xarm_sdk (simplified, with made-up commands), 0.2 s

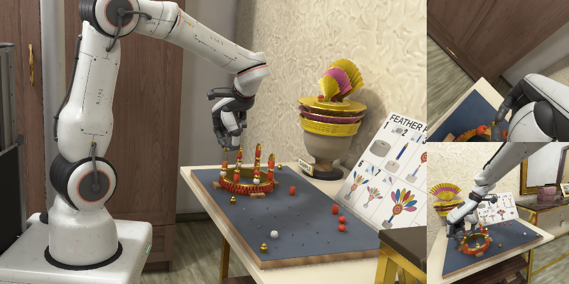R 362 409 120, 12 6 -99, -45 89 0, 0, tips 24 51 155, 26 80 157, 9 62 96, -14 59 85, -30 57 78. Camera 378 -963 527, -4 96 -27, 100 6 6
arm.set_servo_cartesian([361.8, 408.7, 119.8, -179.9, 7.5, -153.3])
arm.set_gripper_position(0)
arm.move_thumb(24.1, 50.5, 155.1)
arm.move_index(25.7, 80.4, 157.2)
arm.move_middle(9.4, 62.3, 95.6)
arm.move_ring(-14.3, 59.0, 85.5)
arm.move_little(-30.3, 56.8, 77.6)

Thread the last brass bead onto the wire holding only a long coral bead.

arm.set_servo_cartesian([361.5, 409.0, 101.0, -179.9, 7.7, -153.4])
arm.set_gripper_position(3)
arm.move_thumb(25.2, 54.0, 153.5)
arm.move_index(25.7, 77.3, 155.8)
arm.move_middle(9.3, 62.4, 95.3)
arm.move_ring(-14.4, 59.0, 85.4)
arm.move_little(-29.5, 56.8, 77.7)
